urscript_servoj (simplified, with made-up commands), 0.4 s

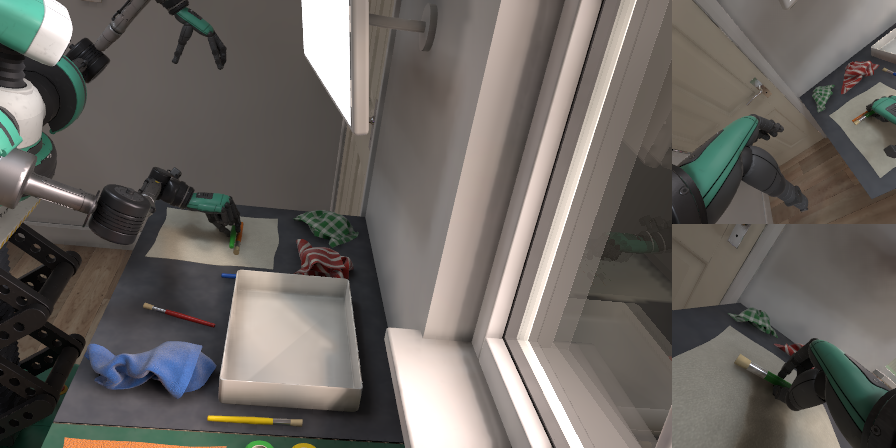R joints 79 -6 -101 84 1 -89 102, 528 174 26, 51 1 -86, 86 -1 50, 3, tips 15 34 125, 17 59 126, 6 45 63, -10 42 56, -22 42 51. L joints -4 86 65 111 92 -103 17, 392 433 380, 0 0 -100, -100 0 0, 96, tips 15 12 123, 21 -106 124, 4 -106 125, -13 -107 122, -28 -104 102. Torso joints 185. Base. Camera 620 -1323 808, 10 89 -44, 99 -5 13
right: servoj([1.3831, -0.0971, -1.7682, 1.4602, 0.0257, -1.5504, 1.7798])
right: rq_move(246)
right: set_thumb([0.015, 0.034, 0.125])
right: set_index([0.017, 0.059, 0.126])
right: set_middle([0.006, 0.045, 0.063])
right: set_ring([-0.010, 0.042, 0.056])
right: set_little([-0.022, 0.042, 0.051])
left: servoj([-0.0634, 1.4942, 1.1278, 1.9318, 1.6054, -1.7900, 0.2996])
left: rq_move(0)
left: set_thumb([0.015, 0.012, 0.123])
left: set_index([0.021, -0.106, 0.124])
left: set_middle([0.004, -0.106, 0.125])
left: set_ring([-0.013, -0.107, 0.122])
left: set_little([-0.028, -0.104, 0.102])
set_torso([0.185])
set_base([0.000, 0.000, 0.0000])

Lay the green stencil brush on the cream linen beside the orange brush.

right: servoj([1.3828, -0.0978, -1.7684, 1.4593, 0.0254, -1.5498, 1.7802])
right: rq_move(247)
right: set_thumb([0.015, 0.033, 0.125])
right: set_index([0.017, 0.060, 0.126])
right: set_ring([-0.010, 0.041, 0.056])
set_base([0.000, 0.000, 0.0001])
